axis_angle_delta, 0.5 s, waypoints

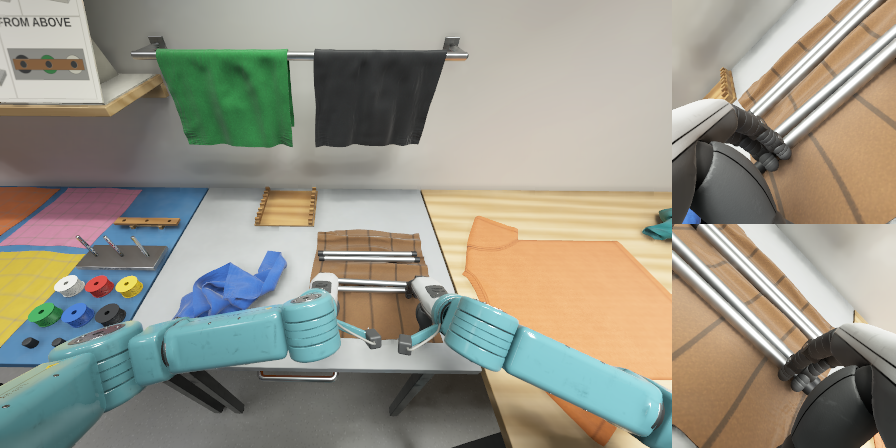R 431 -165 777, 6 0 -100, 100 -1 6, 77, tips 15 -1 124, 21 91 125, 4 91 125. L 440 17 777, 6 0 -100, -100 0 -6, 68, tips 15 -3 124, 22 -86 125, 4 -86 125. Base. Head 0 45. Camera 181 0 1289, 71 0 -71, 0 -100 0

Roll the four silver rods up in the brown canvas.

right position: 0.6 0.0 0.0; rotation: 0.09 -0.94 0.32 0.1; gripper: 9.0; thumb: 0.0 -0.7 -0.1; index: 0.0 0.7 0.0; middle: 0.0 0.8 0.0
left position: 0.5 0.0 -0.1; rotation: -0.02 0.89 -0.46 0.7; gripper: 8.0; thumb: 0.0 0.7 -0.1; index: 0.0 -0.6 0.0; middle: 0.0 -0.7 0.0
base: 0.0 0.0 0.0
head: 0.1 0.0
